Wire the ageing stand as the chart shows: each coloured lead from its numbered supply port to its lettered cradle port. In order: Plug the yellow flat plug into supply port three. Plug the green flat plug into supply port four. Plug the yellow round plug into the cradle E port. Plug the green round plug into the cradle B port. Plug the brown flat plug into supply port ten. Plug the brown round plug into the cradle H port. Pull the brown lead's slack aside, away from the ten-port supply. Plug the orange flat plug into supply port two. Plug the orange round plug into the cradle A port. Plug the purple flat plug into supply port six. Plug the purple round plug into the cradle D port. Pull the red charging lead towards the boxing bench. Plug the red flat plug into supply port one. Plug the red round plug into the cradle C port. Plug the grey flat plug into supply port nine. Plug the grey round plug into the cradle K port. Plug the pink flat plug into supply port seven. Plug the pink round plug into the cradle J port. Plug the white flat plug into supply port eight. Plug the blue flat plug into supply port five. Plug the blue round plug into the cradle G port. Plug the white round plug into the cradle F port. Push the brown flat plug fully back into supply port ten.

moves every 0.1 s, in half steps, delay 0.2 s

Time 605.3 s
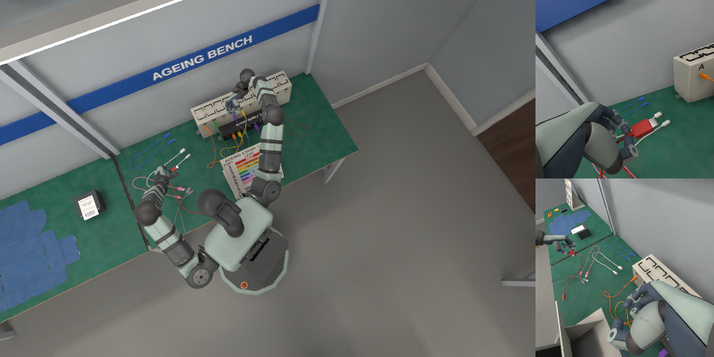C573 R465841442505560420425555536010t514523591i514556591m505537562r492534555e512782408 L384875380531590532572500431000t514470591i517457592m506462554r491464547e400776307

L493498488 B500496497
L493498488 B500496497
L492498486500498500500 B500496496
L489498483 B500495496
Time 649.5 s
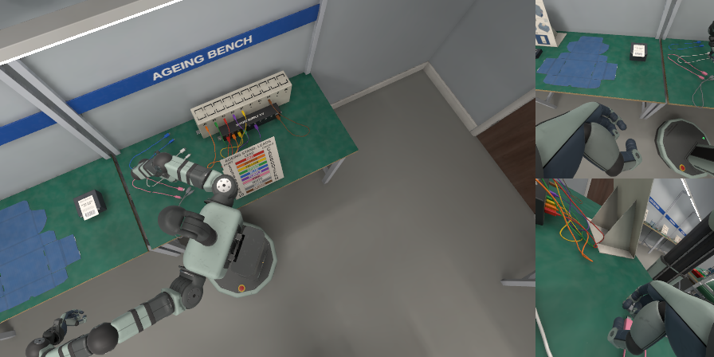C573 R385914385512597522588500453008t515524590i515554592m506536562r492534555e396820372 L325843217567570523572444459009t514476590i514445592m505464562r491466555e378775208

R541520437498502501500
R530512455
R517504476498502501500
R508500493
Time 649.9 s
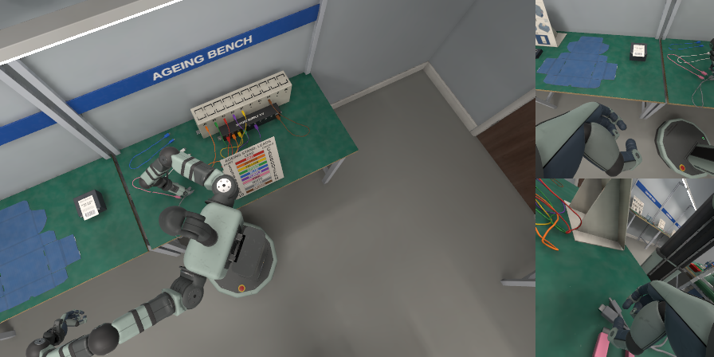C573 R395920368512597521587500450008t515524590i515554592m506536562r492534555e400822380 L325843217567570523572444458009t514476590i514445592m505464562r491466555e378775208

hold
hold
hold
hold
hold
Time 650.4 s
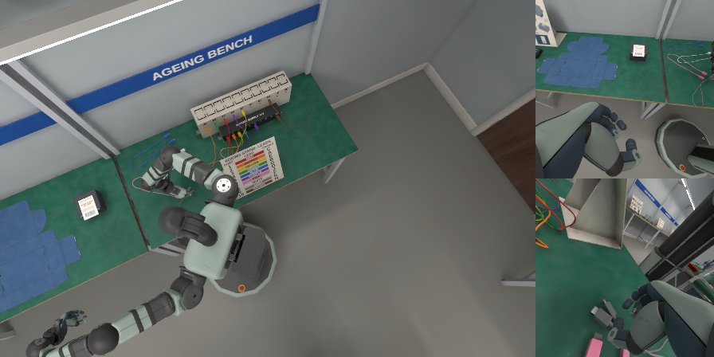C573 R397920366512597521586500449008t515524590i515554592m506536562r492534555e401823381 L325843217567570523572444458009t514476590i514445592m505464562r491466555e378775208

R503500503
hold
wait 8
R511510513507498496500
R518520524514498491500
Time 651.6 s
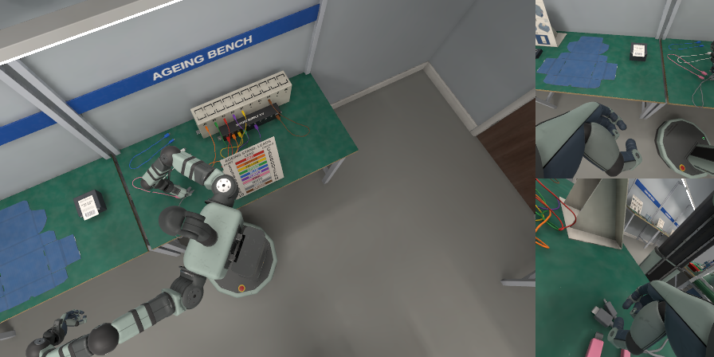C573 R397921367512597521586500449008t515524590i515554592m506536562r492534555e401823381 L325843217567570523572444458009t514476590i514445592m505464562r491466555e378775208

R520530529516498491500
R520536529515498493500
R515536520509500495500
R510530512
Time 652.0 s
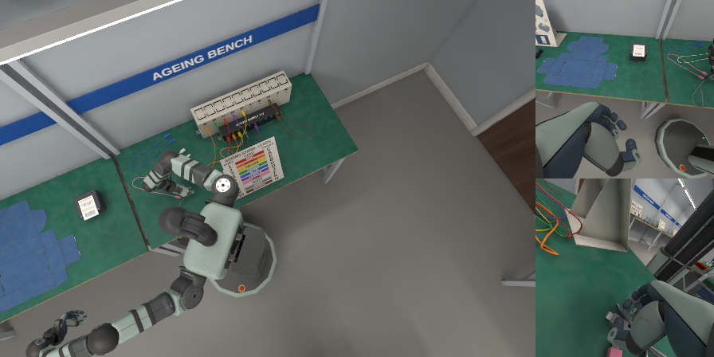C573 R400927373518593531587500451008t515524590i515554592m506536562r492534555e399829376 L325843217567570523572444458009t514476590i514445592m505464562r491466555e378775208

R506516504502500499500
Ri500502501
hold
Ri499503502
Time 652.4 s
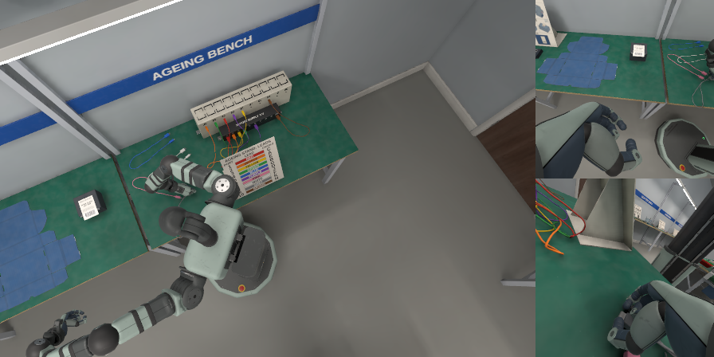C573 R401930374520592533587499450008t515524590i515553590m506536562r492534555e399832374 L325843217567570523572445458009t514476590i514445592m505464562r491466555e378775208

Ri499504502
Ri498504503
R504506501i498504503
R503498497499498504500i498505503
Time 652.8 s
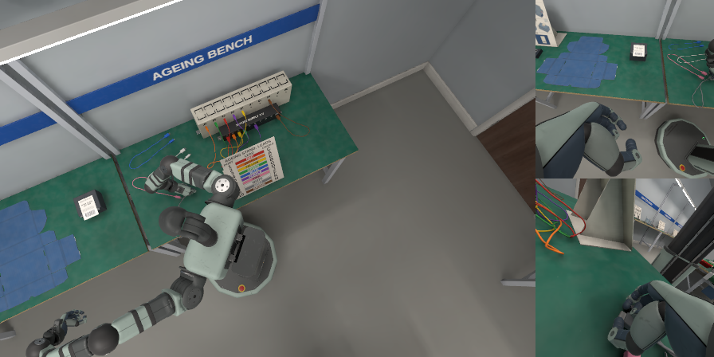C573 R401930374520592533587499451008t515524590i515553590m506536562r492534555e399832374 L325843217567570523572444458009t514476590i514445592m505464562r491466555e378775208

R503488489496500506500t500498500i498507503
R502482480492500507500t499494501i497511501
R501482477490500507500t499492500i498512500
R502486474490500507500t499491501i499509498
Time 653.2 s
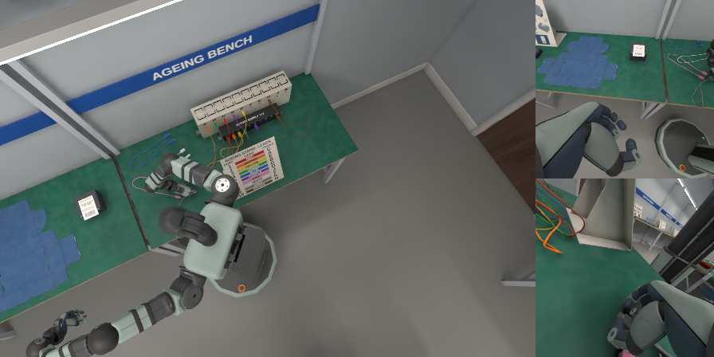C573 R401928373517594530587500451011t514523590i514558593m506536562r492534555e399830376 L325843217567570523572444459009t514476590i514445592m505464562r491466555e378775208

R500488475490500507500t499489501i500507500
R500492473488500508500t499491502i500505501
R500496475488500508500t499493501
R501500477489500506500i500501501
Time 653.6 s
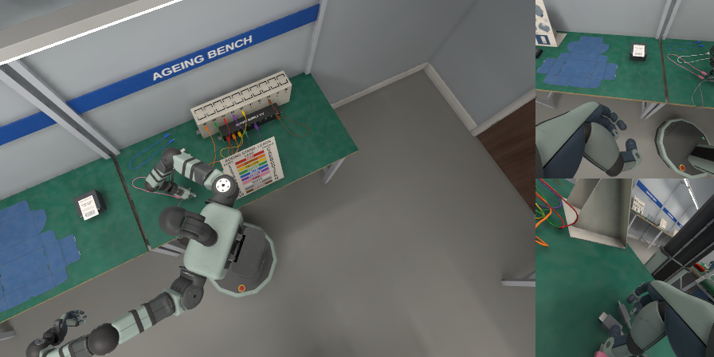C573 R400925366512597523587501451029t513512592i513570592m506536562r492534555e401827381 L325843217567570523572444458009t514476590i514445592m505464562r491466555e378775208

R502502479493500504500
hold
R503500497498500501500
hold
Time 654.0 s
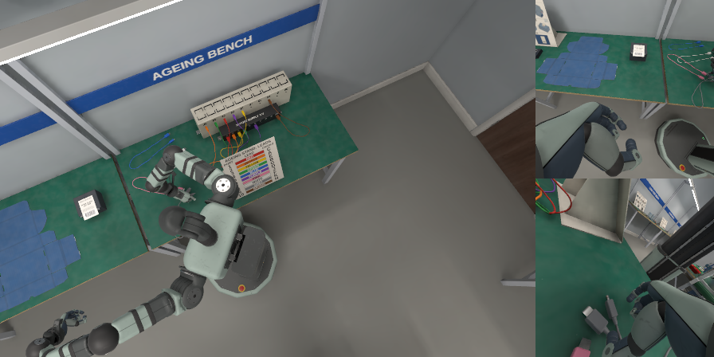C573 R400926361508598516587501451034t512507592i513572594m506536562r492534555e403826383 L325843217567570523572444458009t514476590i514445592m505464562r491466555e378775208

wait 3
R503500501
hold
hold
R503508501
R504518501
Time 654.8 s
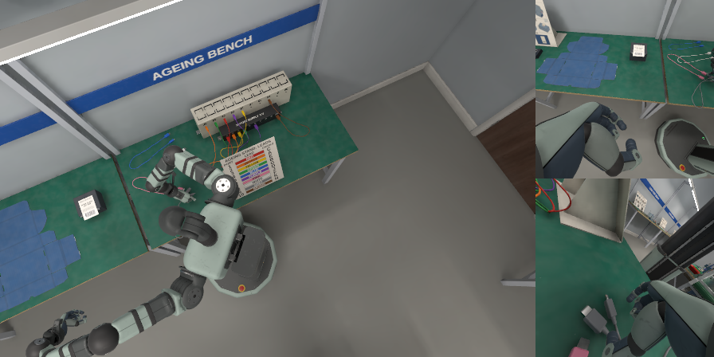C573 R400926361508598516587501451034t512507592i513572594m506536562r492534555e403826383 L325843217567570523572444458009t514476590i514445592m505464562r491466555e378775208

R504520501499500498500
R503516501
R503510501
Rt501500501
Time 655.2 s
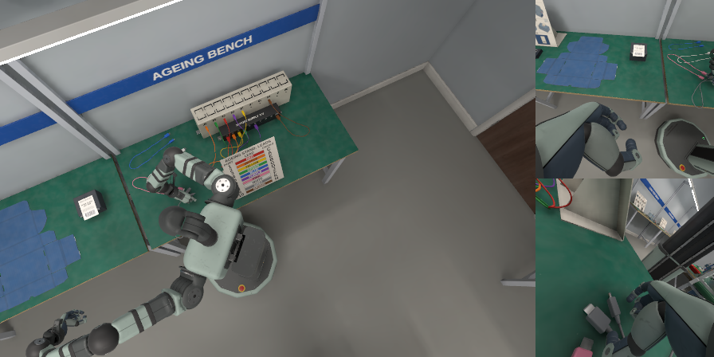C573 R400929361509598516587500451034t512507592i513572594m506536562r492534555e403829382 L325843217567570523572444458009t514476590i514445592m505464562r491466555e378775208

hold
R503502501t502500501
Rt501500500
Ri499500500
Rt501500500
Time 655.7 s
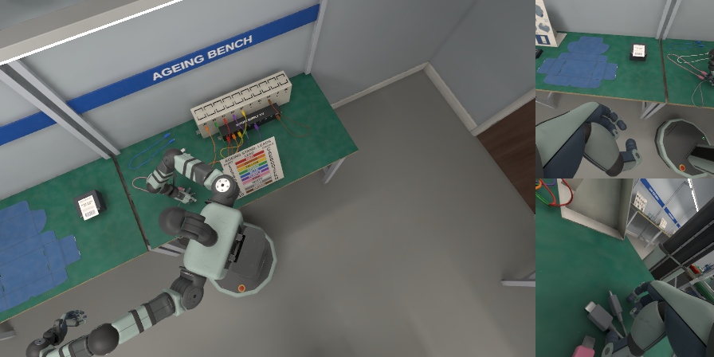C573 R400930361509598516587500451034t513507592i513572594m506536562r492534555e402829381 L325843217567570523572444458009t514476590i514445592m505464562r491466555e378775208

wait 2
R503500501
R505500503
R509500510
R515500520500498500500
R519500526500496500500
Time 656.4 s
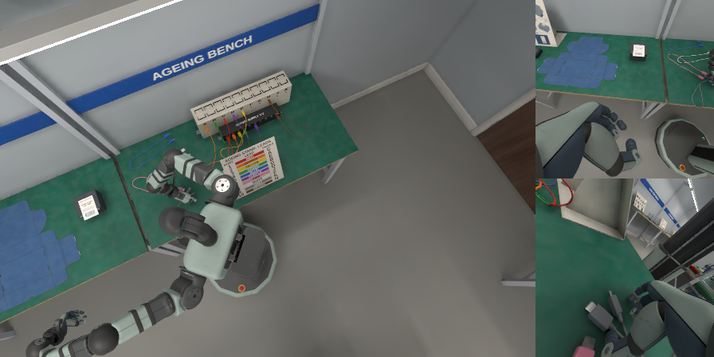C573 R400930361509598516587500451034t513507592i512571594m506536562r492534555e402829381 L325843217567570523572444458009t514476590i514445592m505464562r491466555e378775208

R521500527500496500500
R519500527500496500500
R519500526498496501500i501500500
R519500526498496501500
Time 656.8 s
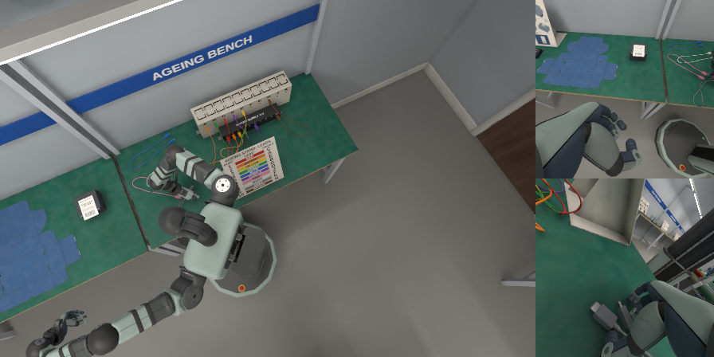C573 R404930367509598516589500454034t514507593i512572594m506536562r492534555e405828385 L325843217567570523572444458009t514476590i514445592m505464562r491466555e378775208

R519500526501496502500
R519500526t502500501
R517500522500498500500
R512500513
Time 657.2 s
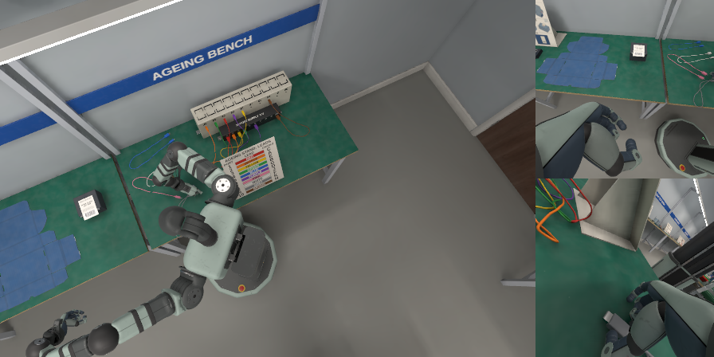C573 R408930373507599516590500456034t514507593i513571593m506536562r492534555e408827389 L325843217567570523572444458009t514476590i514445592m505464562r491466555e378775208

hold
Rt502501500
R503500501
hold
hold
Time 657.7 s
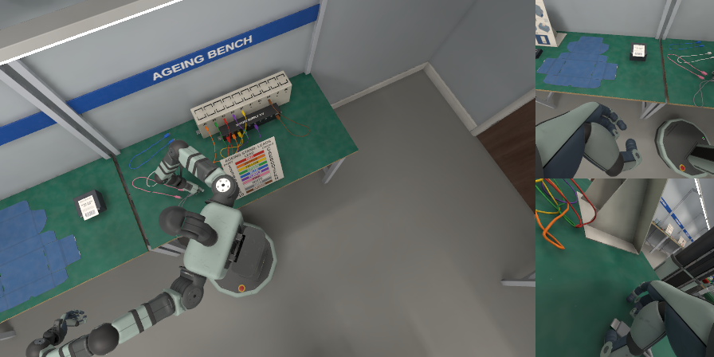C573 R409930374507598516590500457034t515507593i513571594m506536562r492534555e408827390 L325843217567570523572444458009t514476590i514445592m505464562r491466555e378775208

Rt501500499
hold
Rt498500500
Rt497499500
hold
Rt498500500
hold
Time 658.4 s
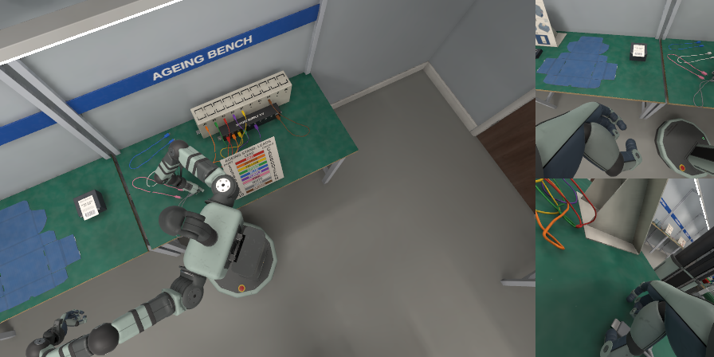C573 R409930374508598516590500457034t514507593i513571594m506536562r492534555e408827390 L325843217567570523572444458009t514476590i514445592m505464562r491466555e378775208

Rt499500500
hold
hold
R494482494502500499500
R485466486504502499500t500502499i500498498
